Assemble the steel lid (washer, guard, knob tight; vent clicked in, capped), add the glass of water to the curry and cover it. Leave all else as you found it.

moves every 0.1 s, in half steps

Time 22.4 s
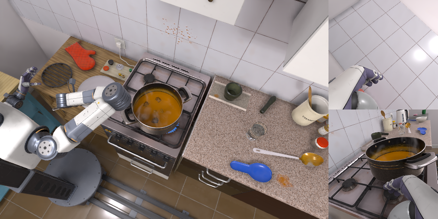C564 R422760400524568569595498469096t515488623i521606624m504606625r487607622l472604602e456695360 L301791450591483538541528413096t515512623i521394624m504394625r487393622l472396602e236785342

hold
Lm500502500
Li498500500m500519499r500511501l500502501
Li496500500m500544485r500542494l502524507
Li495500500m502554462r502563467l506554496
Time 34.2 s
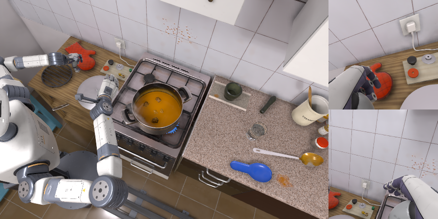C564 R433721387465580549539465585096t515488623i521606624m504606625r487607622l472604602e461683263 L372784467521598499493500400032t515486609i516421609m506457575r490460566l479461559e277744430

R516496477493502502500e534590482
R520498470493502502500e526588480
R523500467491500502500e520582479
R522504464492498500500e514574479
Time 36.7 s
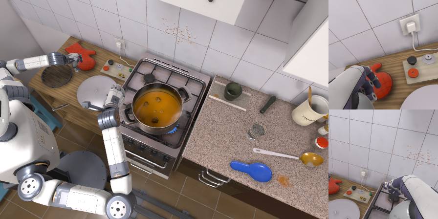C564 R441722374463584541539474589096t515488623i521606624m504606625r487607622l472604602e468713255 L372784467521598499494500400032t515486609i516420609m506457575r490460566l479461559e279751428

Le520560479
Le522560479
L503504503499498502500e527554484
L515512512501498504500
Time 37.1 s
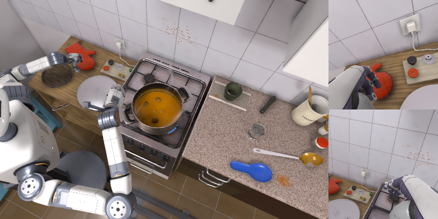C564 R441722374463584540539474589096t515488623i521606624m504606625r487607622l472604602e468713255 L372784467521598499494500400032t515486609i516421609m506457575r490460566l479461559e283763424

L530524527500496506500
L546538543500494508500
L560550555499490510500
L566556563501490513500e584504551
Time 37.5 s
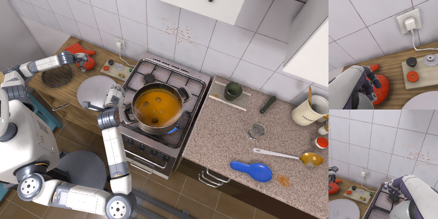C564 R441722374463584540539474589096t515488623i521606624m504606625r487607622l472604602e468713255 L381792475515599499498499400032t515486609i516420609m506457575r490460566l479461559e292761433

L568556564503490513500e596526534
L570558562503488513500
L570558562503488513500
L567560557501490511500
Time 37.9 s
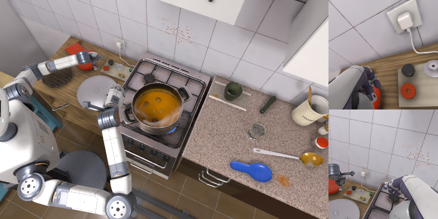C564 R441722374463584540538474589096t515488623i521606624m504606625r487607622l472604602e468713255 L394803488505600501506501400032t515486609i516420609m506457575r490460566l479461559e313767438

L557560549502492509500
L535554530
L517540513
L503522503
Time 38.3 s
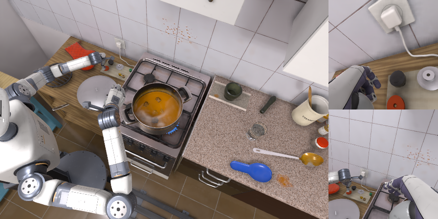C564 R441722374463584540539474589096t515488623i521606624m504606625r487607622l472604602e468713255 L402813495501600502510502400032t515486609i516420609m506457575r490460566l479461559e326771437

hold
L498502499500500500500
hold
R500500500
L502500501e494482513
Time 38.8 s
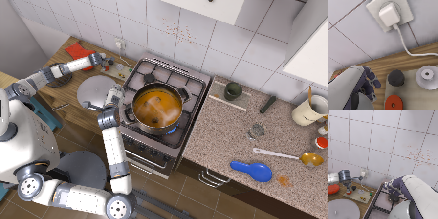C564 R441722374463584541539474589096t515488623i521606624m504606625r487607622l472604602e468713255 L402815495501600502510502400032t515486609i516420609m506457575r490460566l479461559e326772437

Le488462528
L500498500e486448536
Le489446534
Le492446531
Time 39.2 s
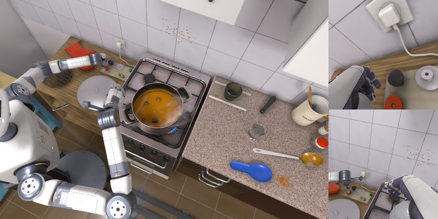C564 R441722374463584540539474589096t515488623i521606624m504606625r487607622l472604602e468713255 L402815495501600502510502400032t515486609i516420609m506457575r490460566l479461559e324763443

L500500500e497448528
Le500450525
Le503454521
Le503454519
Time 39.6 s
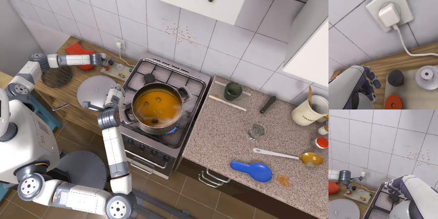C564 R441722374463584541539474589096t515488623i521606624m504606625r487607622l472604602e468713255 L402815495501600502510502400032t515486609i516420609m506457575r490460566l479461559e324753448

Le506456518
Le506458516
Le507460514
Le509462513
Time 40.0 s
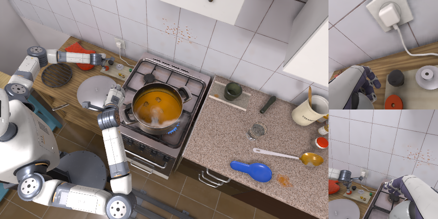C564 R441722374463584540539474589096t515488623i521606624m504606625r487607622l472604602e468713255 L402815495501600502510502400032t515486609i516420609m506457575r490460566l479461559e325744452

Le510464511
Le510468509
Le512464509
Le514468508
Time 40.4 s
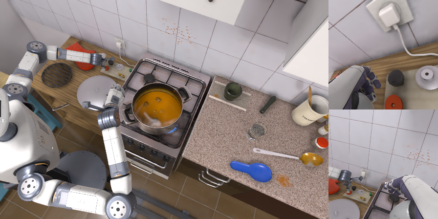C564 R441722374463584541538474589096t515488623i521606624m504606625r487607622l472604602e468713255 L402815495501600502510502400032t515486609i516420609m506457575r490460566l479461559e327737454

Le511464507
Le515468506
Le511470505
hold
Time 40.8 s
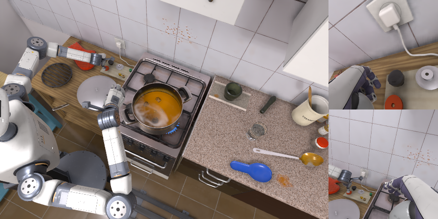C564 R441722374463584541539474589096t515488623i521606624m504606625r487607622l472604602e468713255 L402815495501600502510502400032t515486609i516420609m506457575r490460566l479461559e330730455

hold
hold
hold
L498518501
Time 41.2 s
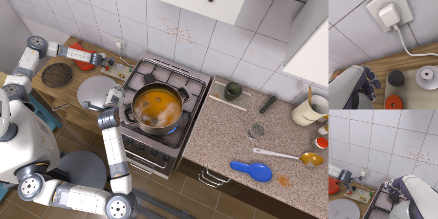C564 R441722374463584541539474589096t515488623i521606624m504606625r487607622l472604602e468713255 L402815495501600502510502400032t515486609i516420609m506457575r490460566l479461559e330730455

L498536501
L496544501498500499500
L498540501
L498534501
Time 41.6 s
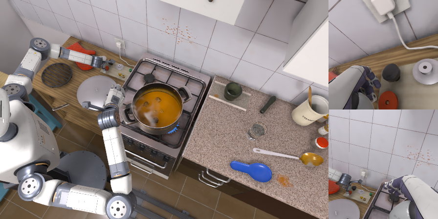C564 R441722374463584540539474589096t515488623i521606624m504606625r487607622l472604602e468713255 L401823496501600501510501400032t515486609i516420609m506457575r490460566l479461559e332733455

L501528498
L500516500
hold
hold
Lt501496497i501505498
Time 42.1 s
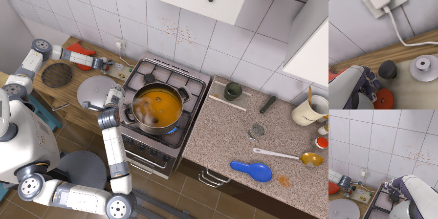C564 R441722374463584541538474589096t515488623i521606624m504606625r487607622l472604602e468713255 L401826496502600501510501400032t515486609i516420609m506457575r490460566l479461559e334734454

Lt501495497
hold
Lt500495500i500505500
L500500500t500500501
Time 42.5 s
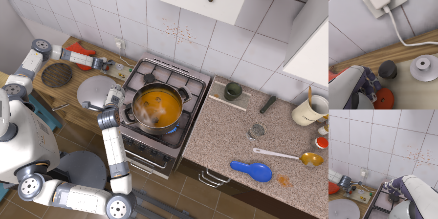C564 R441722374463584541539474589096t515488623i521606624m504606625r487607622l472604602e468713255 L401826496501600501510501400025t516481606i516426608m506457575r490460566l479461559e334734454

Lt500501500i500501500
Lt500498499i500502499m500500499r500499499
Lt500495499i500503499m500500497r500500497l500500498
Lt500496499
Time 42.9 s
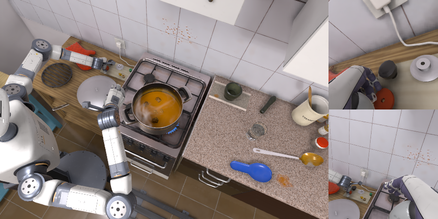C564 R441722374463584541539474589096t515488623i521606624m504606625r487607622l472604602e468713255 L401826496502600501510501400024t516481606i517427608m506457573r490460565l479461559e334734454

Lt500496499i500504499m500500497r500500497l500500497
Lm500500497r500500497
Lm500500497r500500497l501499498
Lm500500497r500500497l501499498
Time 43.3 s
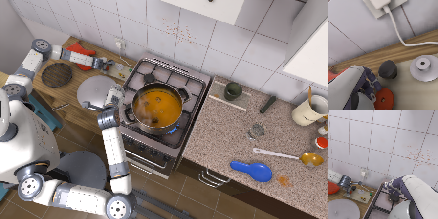C564 R441722374463584541539474589096t515488623i521606624m504606625r487607622l472604602e468713255 L401826496501600501510501400023t516480606i516427608m506457569r490460561l479461555e334734454

hold
L500490500m500500497r500499498l500500498
L500470500
L501448490e482472504
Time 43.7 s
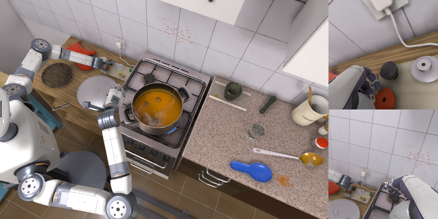C564 R441722374463584540539474589096t515488623i521606624m504606625r487607622l472604602e468713255 L401823496501600501510501400023t516480606i517428608m506457566r491459559l479460553e332733455

L497436472t500496499i501505498m500499498r499499499l500499499
L492442444
L485460417
L483474400499500502500t500497500i500502500r500499499
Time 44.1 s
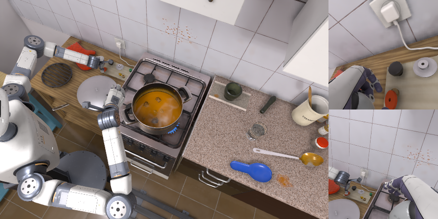C564 R441722374463584541538474589096t515488623i521606624m504606625r487607622l472604602e468713255 L400812485502600501510501400017t516476605i517432606m506456564r490459558l479459552e326728455

L483486394t501498501i500503502m500501510r500501508l500502507
L484490390498500501500t501498501i500503502
L482492390t501497501i501504501e500500500
L486494413t500496500i500505500e504498501
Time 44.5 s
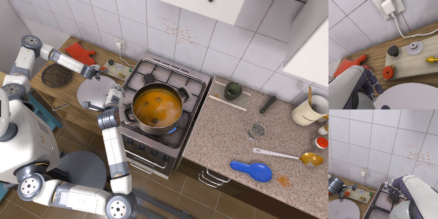C564 R441722374463584540539474589096t515488623i521606624m504606625r487607622l472604602e468713255 L396809463501600501510501400012t517473607i518435608m506457574r490460565l478461559e324728455

L493498457t500496500i500505500
Lt500497500i500505500
Lt500497500i501505500
Lt500497500i501505500
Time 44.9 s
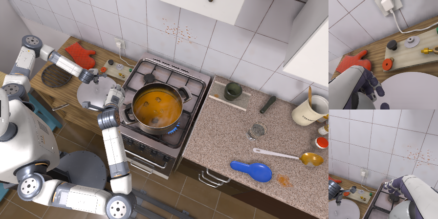C564 R441722374463584540538474589096t515488623i521606624m504606625r487607622l472604602e468713255 L395809457501600501510500400004t517469607i518441608m506457574r490460566l478461559e324728455

Lt500497500i501505500
Lt500497500i500505500
L500500500t500496500i500505500
Lt500499500i500501500
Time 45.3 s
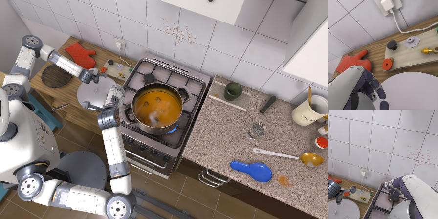C564 R441722374463584541538474589096t515488623i521606624m504606625r487607622l472604602e468713255 L395809457501600500510500400000t517465607i519447609m506457574r490460566l478461559e324728455

L498492506t500512500i498483499
L500478516t498522502i497473501
L499476529501492496500i497477501
L497488541505482491500
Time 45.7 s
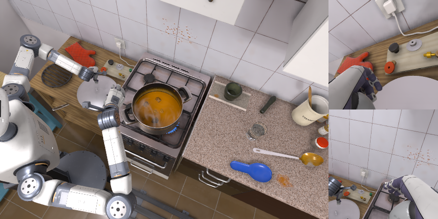C564 R441722374463584541539474589096t515488623i521606624m504606625r487607622l472604602e468713255 L395806460502600501511500401027t516483609i516424609m506457574r490460566l478461559e322727455

L497502549506472487500
L498508555506466485500
L497512559507464483500
L497512564507464481500
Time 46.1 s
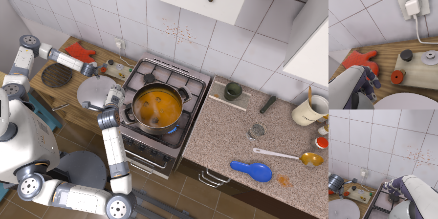C564 R441722374463584541539474589096t515488623i521606624m504606625r487607622l472604602e468713255 L395807470510599505530502405032t515486609i516421609m506457574r490460566l478461559e322728455

L498514562507464481500
L499514558507462483500
L500516554508466486500
L499516551505472489500e520506501
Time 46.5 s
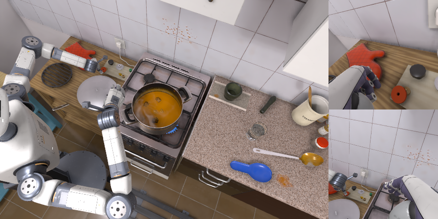C564 R441722374463584541539474589096t515488623i521606624m504606625r487607622l472604602e468713255 L395810484520597515556501417032t515486609i516421609m506457574r490460566l478461559e324730455

L501524544504482493500e520504501
L506530533
L506528518
hold
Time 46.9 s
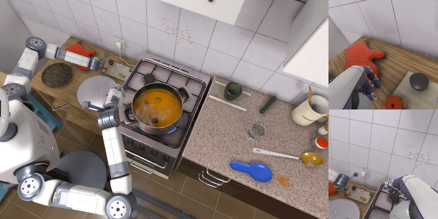C564 R441722374463584540539474589096t515488623i521606624m504606625r487607622l472604602e468713255 L396815491522596518563500422032t515486609i516421609m506457574r490460566l478461559e328731455

hold
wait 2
L500500500
L502500501
hold
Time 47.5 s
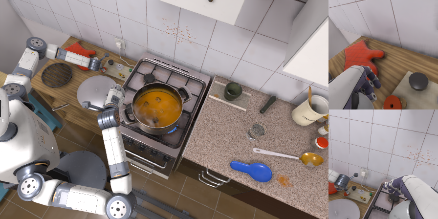C564 R441722374463584541539474589096t515488623i521606624m504606625r487607622l472604602e468713255 L396815491522596518562500422032t515486609i516421609m506457574r490460566l478461559e328732455

hold
hold
L502516501501500498500
L502534501499500498500
L503542503
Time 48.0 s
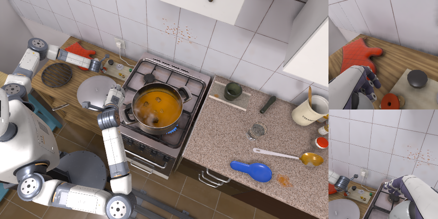C564 R441722374463584541539474589096t515488623i521606624m504606625r487607622l472604602e468713255 L396820491523596518562499422032t515486609i516421609m506457574r490460566l478461559e329733455

L505538503
L505532505
L505526503
L504516501
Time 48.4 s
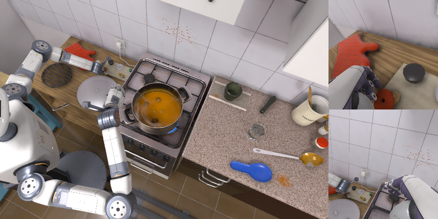C564 R441722374463584541539474589096t515488623i521606624m504606625r487607622l472604602e468713255 L397826492523596517562499422032t515486609i516421609m506457574r490460566l478461559e333736454

hold
L500500500
Lt501496498i501505498
hold
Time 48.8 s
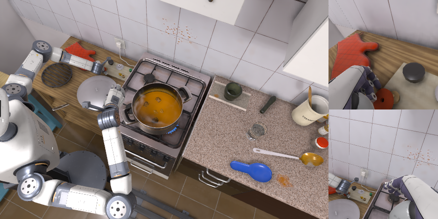C564 R441722374463584541538474589096t515488623i521606624m504606625r487607622l472604602e468713255 L397826492523596518562499422029t516484608i516423608m506457574r490460566l478461559e333737454

Lt501496498
Lt500495499i500505500
Li500505500
Lt500497500i500505500
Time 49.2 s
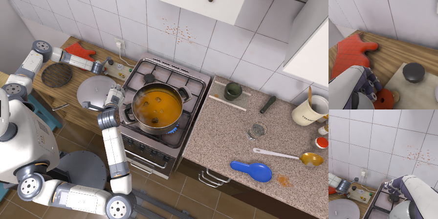C564 R441722374463584541538474589096t515488623i521606624m504606625r487607622l472604602e468713255 L397826492523596518562499422023t516480607i517428608m506457574r490460566l478461559e333736454

Lt500500499i500501499
Lt500498499i500503498m500500497r500500497l501500498
Lt500497499
Li500504499m500500497r500500497l501499497
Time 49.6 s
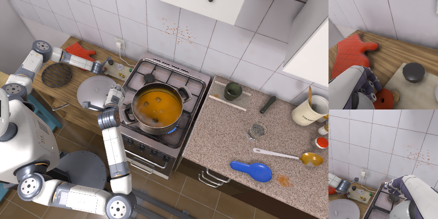C564 R441722374463584541539474589096t515488623i521606624m504606625r487607622l472604602e468713255 L398826492523596517562499422023t516480607i517428607m506456571r490460563l479461557e333736454

Lt500497499m500500497r500500497
Lm500500497l500500498
Lm500500497r500500497l500500498
hold
L500498500m500500497r500499498l500499498
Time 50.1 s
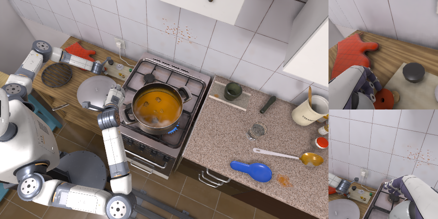C564 R441722374463584541539474589096t515488623i521606624m504606625r487607622l472604602e468713255 L397826492523596518562499422023t517480607i517428607m506456568r490460560l479460554e333736454

L500492500
L500484500
L499478502i501504499m500499499r500499499l500499499
L499480502
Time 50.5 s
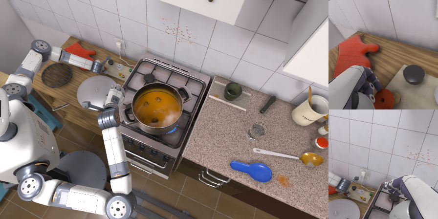C564 R441722374463584541539474589096t515488623i521606624m504606625r487607622l472604602e468713255 L397823492523596518562499422023t517480607i517428608m506456565r490459558l478459553e332735454

L500486500
L501476490
L498452477
L496444453497504503500e481474503
